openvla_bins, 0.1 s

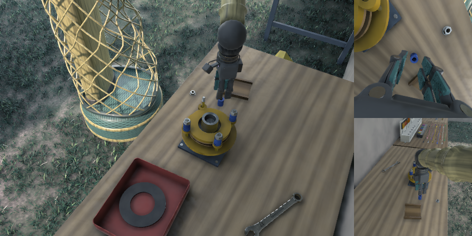R 163 -100 1035, 0 63 77, -9 -77 63, 36. Camera 815, 0 -64 -77

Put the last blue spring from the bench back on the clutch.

129 131 132 127 127 126 82
